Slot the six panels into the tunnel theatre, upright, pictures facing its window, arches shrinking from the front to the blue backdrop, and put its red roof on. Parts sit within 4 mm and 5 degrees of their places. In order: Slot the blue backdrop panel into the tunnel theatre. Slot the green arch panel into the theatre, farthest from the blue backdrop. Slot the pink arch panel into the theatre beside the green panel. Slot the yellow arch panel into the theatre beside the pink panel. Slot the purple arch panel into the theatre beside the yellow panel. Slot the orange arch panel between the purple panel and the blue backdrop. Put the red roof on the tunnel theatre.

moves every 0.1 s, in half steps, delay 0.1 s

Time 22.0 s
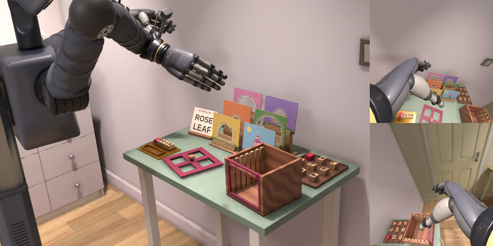C522 R511583544573564523539488409096t515488623i521606624m504606625r487607622l472604602e450529484 L475569644571562467450510414096t515512623i521394624m504394625r487393622l472396602e394573704

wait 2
Ri501500500r500489501l500498501
Ri502500500m501500500r500458494l502476507
Rm502500500r502437467l506446496
Rm502500500r503451448l507440468
Ri501500500l505464455
Rl501490466
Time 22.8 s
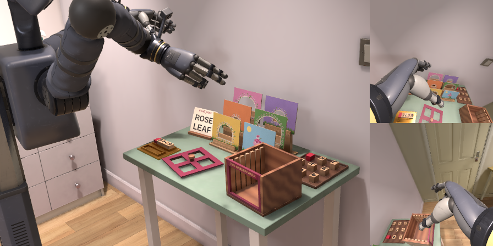C522 R511583544573564523539488409096t515488623i523606624m506606625r490540579l478540585e450529484 L475569644571562467450510414096t515512623i521394624m504394625r487393622l472396602e394573704

Rl500501485
Rr500500498l500501496
Rr500501496l500501497 B502500506
Rr500501496 B508500521
R501500503r500500498 L501500503 B515500538
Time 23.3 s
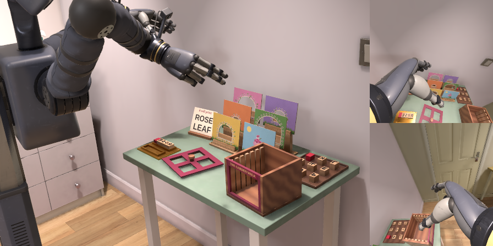C522 R511583544573564524540488409096t515488623i524605624m506606625r490539569l479539561e450529484 L475569644571562467450510414096t515512623i521394624m504394625r487393622l472396602e394573704

Rr500500499 L502502508 B518501547
L503504511 B516501543
R500500504 B510500527
hold
R494496485 L494494485
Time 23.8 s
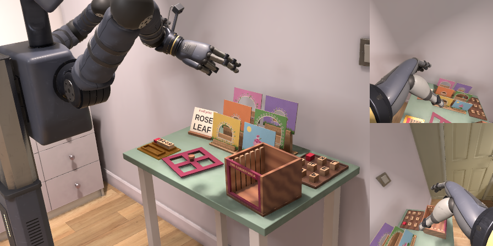C522 R521584570569565533552488415096t515488623i524605624m506606625r490540566l478539559e468529501 L471570664574563476463510408096t515512623i521394624m504394625r487393622l472396602e381574710

hold
R501502498
hold
hold
hold
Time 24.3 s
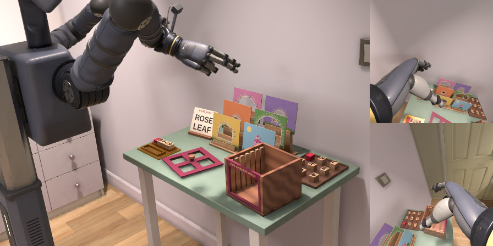C522 R520583567569564533552488415096t515488623i524605624m506606625r490540566l478539559e468529500 L471569662574563477462510408096t515512623i521394624m504394625r487393622l472396602e382573710

hold
hold
hold
R504506509497494501500t500504501i500493501m500496500
R510512515492488502500t500512501i500485501m500488500
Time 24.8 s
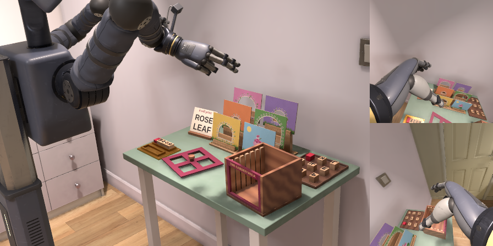C522 R520583567569564533552488415096t515488623i524605624m506606625r490540566l478539559e468529500 L471569662574563477462510408096t515512623i521394624m504394625r487393622l472396602e382573710

R518522521488480505500i500486500m500488500
R523530529484474507500t500513500i500489500m500488500
R526534535483470506500t500512500i500488500m500488500
R527534538482468508500t500513500i500488500m500488500
R527534538482468508500t500513500i500488500m500488500
